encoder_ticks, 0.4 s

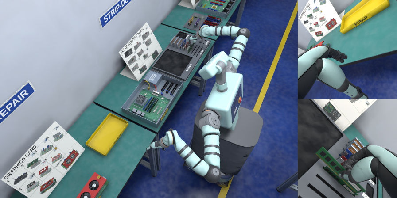R joints 77 120 -73 106 115 -47 24, 484 -510 109, 0 0 -100, 100 -4 0, 0, tips 13 34 104, 18 45 105, 4 45 105. L joints -43 68 72 138 100 -96 78, 318 488 113, 0 0 -100, -87 -50 0, 81, tips 13 10 103, 18 -89 104, 3 -90 105. Torso joints 143. Base. Camera -15 1029 1511, 32 -50 -80, -88 -47 -6
2919,3410,1219,3258,3354,1519,2319,0,13,34,104,18,45,105,4,45,105,1554,2825,2867,3614,3185,956,2933,81,13,10,103,18,-89,104,3,-90,105,143,0,0,2048

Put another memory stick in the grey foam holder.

2887,3404,1138,3197,3413,1625,2150,0,14,48,99,17,35,101,4,39,102,1554,2825,2867,3614,3185,956,2932,81,13,10,103,18,-89,104,3,-90,105,143,0,0,2048
